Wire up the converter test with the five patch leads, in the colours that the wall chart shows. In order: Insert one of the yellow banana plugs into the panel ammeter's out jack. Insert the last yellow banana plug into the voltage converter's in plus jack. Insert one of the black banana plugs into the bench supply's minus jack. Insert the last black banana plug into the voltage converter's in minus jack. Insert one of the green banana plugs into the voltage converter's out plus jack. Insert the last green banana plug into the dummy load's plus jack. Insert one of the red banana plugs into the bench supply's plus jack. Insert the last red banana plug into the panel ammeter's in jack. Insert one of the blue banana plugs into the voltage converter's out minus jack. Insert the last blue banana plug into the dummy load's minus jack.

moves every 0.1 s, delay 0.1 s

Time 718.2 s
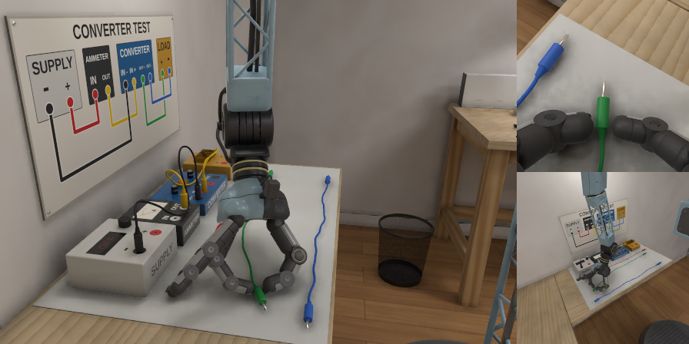C520 R502595387507578438404488474014t500480658i530625657m500517660r470625657e512428413

Rm500495500
Rt500503500m500495500
Rt500504500m500495500
Rt500499500m500499500
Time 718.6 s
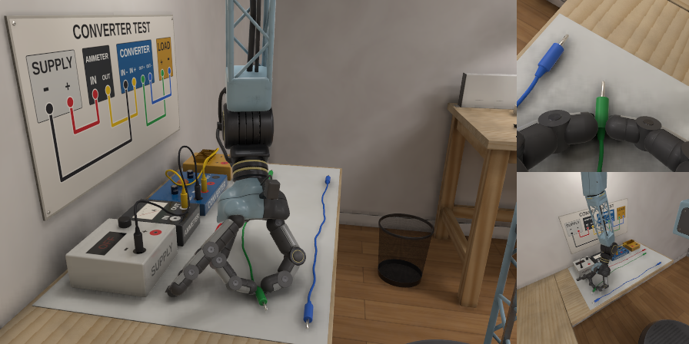C520 R502595387507578438404488474006t500483658i530625657m500512660r470625657e512428413

Rt500503498i500498502m500493496r500497503
Rt500507495i500494505m500487492r500493506
Rt500510494i500491508m500484490r500493506
Rt500506496i500492506m500488493r500492506
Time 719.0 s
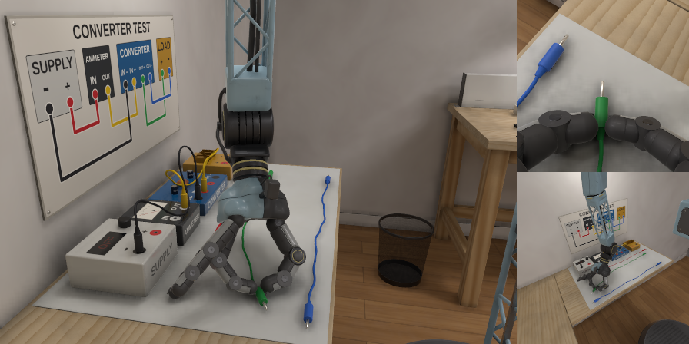C520 R502595387507578438404488474005t500483658i530621661m500512660r470621661e512427413

Ri500492506m500490494r500492506
Ri500492506m500488493r500492506
R501500500t500508495i500492505m500487492r500492506
Ri500493505m500485491
